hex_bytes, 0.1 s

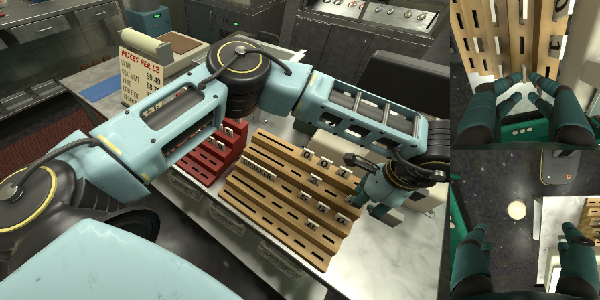R 532 259 -93, 0 100 0, -78 0 63, 112, tips 19 -66 131, 19 66 131, -19 66 131, -19 -66 131. L 326 436 217, 12 98 16, 61 -20 76, 10, tips 19 13 131, 19 -13 131, -19 -12 131, -19 12 131. Base. Head 39 50. Camera 599, 0 77 64, 100 0 0

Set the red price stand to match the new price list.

80080080080080080000080080080080080080080080080080080080080C7F7858800800800E8E800800800800800800800800800800800800800800800800800
